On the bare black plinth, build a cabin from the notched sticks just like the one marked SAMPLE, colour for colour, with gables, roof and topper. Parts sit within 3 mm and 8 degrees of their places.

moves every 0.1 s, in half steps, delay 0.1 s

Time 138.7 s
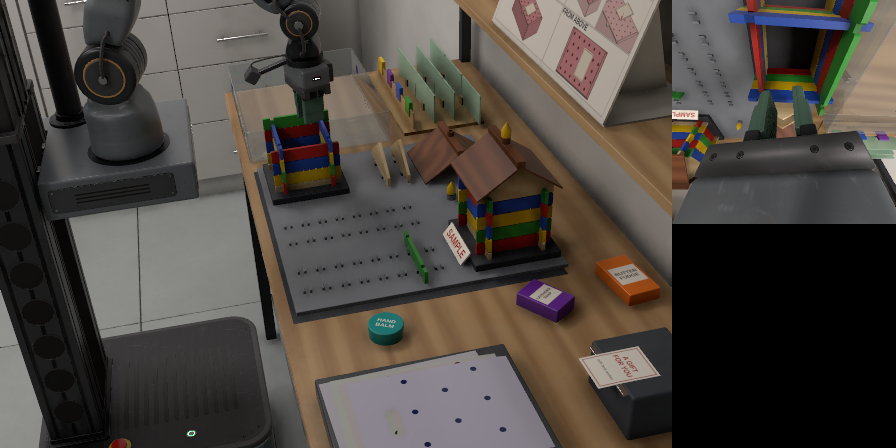C532 R477687629500600501448499585023e414583634

R566500392498444499500
R566500392498442499500
R565502394498444499500
R566508392498444499500
R568524393498444499500
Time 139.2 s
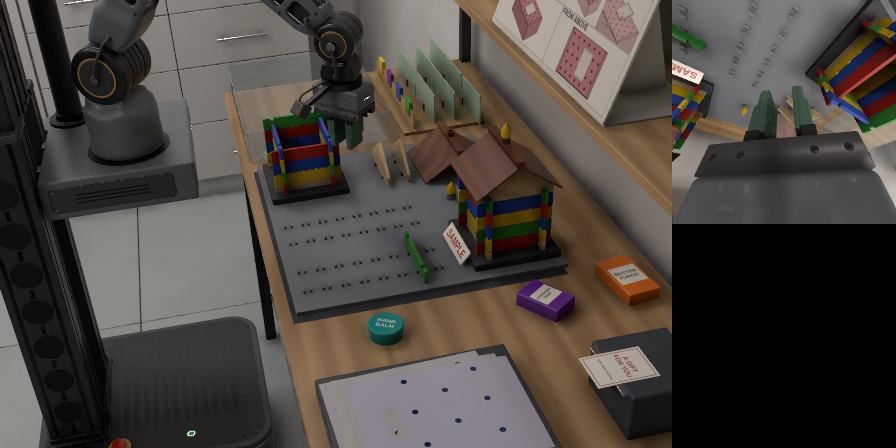C532 R494688601500600501412499548023e428592621

R568542393496444498500
R566564392496444498500
R564578396498444499500
R558578406498450499500
R551568421498458499500
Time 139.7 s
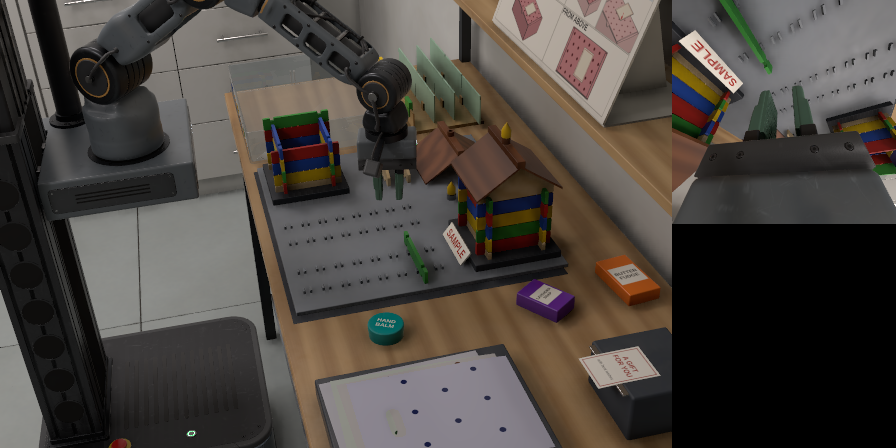C532 R511702572499600501400499498023e445617605

R532546447498472499500
R517526473498484499500
R508512493
R503508499
R503506499
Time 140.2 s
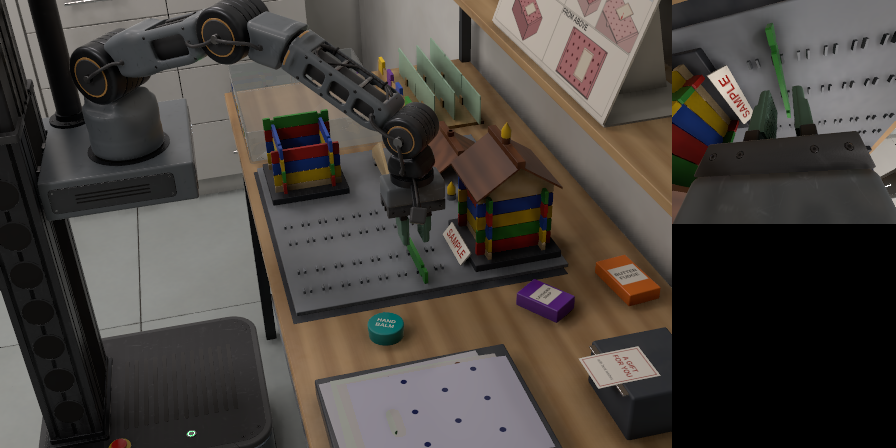C532 R517711562499600500402499479023e449628601

hold
R502502501
hold
hold
hold
R500510500
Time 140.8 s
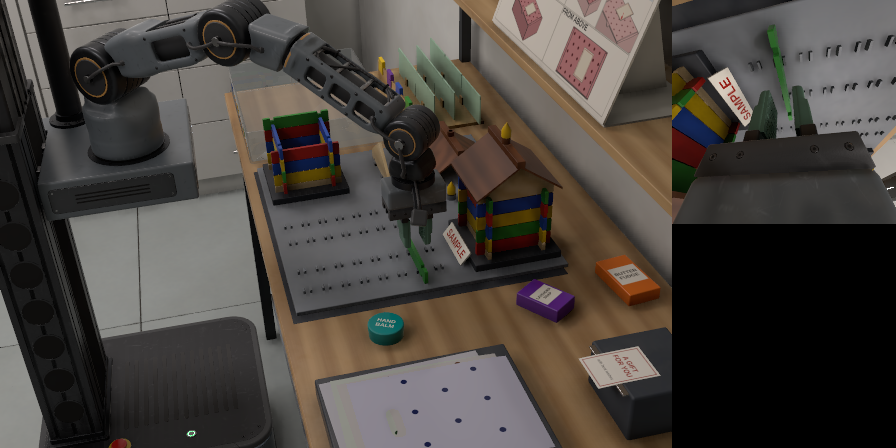C532 R517712562500600500402500480023e449629601

R499520502
R499528502
R500532500
R503530499
R500526500500500500478
